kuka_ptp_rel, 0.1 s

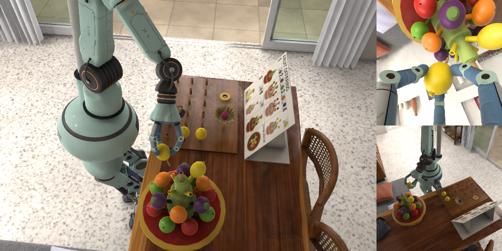R joints 53 -4 136 -59 39 79, 103 -393 1111, -29 -63 -72, 20 -78 59, 39, tips 0 -27 146, 23 14 146, -24 15 146. Torso joints 291. Base. Camera -29 -1016 1997, 21 60 -77, 95 -32 1

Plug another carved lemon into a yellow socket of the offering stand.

PTP_REL {A1 0.25, A2 0.41, A3 -0.03, A4 -0.74, A5 -0.43, A6 0.67}
GRIP(23.9)
